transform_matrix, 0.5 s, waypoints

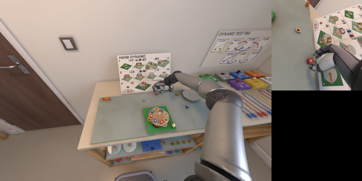R 619 -249 41, 0 0 -100, 63 77 0, 28, tips 12 19 105, 20 59 105, 5 60 106, -8 34 55. Base. Camera 133 -13 544, 72 -9 -69, -13 -99 0
matrix: -0.774 0.633 0.003 0.619 0.633 0.774 0.001 -0.249 -0.002 0.002 -1.000 0.041; gripper: 0.028; thumb: 0.012 0.019 0.105; index: 0.020 0.059 0.105; middle: 0.005 0.060 0.106; ring: -0.008 0.034 0.055
base: 0.000 0.000 0.000

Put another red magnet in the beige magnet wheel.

matrix: -0.774 0.633 0.003 0.619 0.633 0.774 0.001 -0.249 -0.001 0.002 -1.000 0.026; gripper: 0.023; thumb: 0.012 0.021 0.105; index: 0.020 0.057 0.105; middle: 0.005 0.057 0.106; ring: -0.008 0.034 0.054
